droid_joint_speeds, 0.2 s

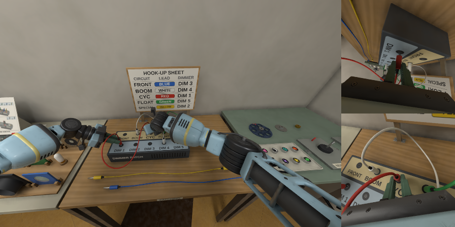R joints 86 2 -77 61 45 -55 33, 656 70 109, 54 32 -78, 50 -87 0, 15. L joints 87 49 -83 71 130 -56 -79, 583 244 119, 15 -76 -64, 98 18 2, 14. Torso joints 467. Base. Camera 159 -7 600, 80 -7 -60, -8 -100 0

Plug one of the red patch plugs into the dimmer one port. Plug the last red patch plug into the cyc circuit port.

[0.00, -0.07, -0.15, -0.19, 0.06, 0.18, 0.00, 1.00, -0.10, -0.08, 0.02, -0.15, 0.02, 0.00, -0.13, 1.00, -0.001, 0.000, 0.000, 0.00]
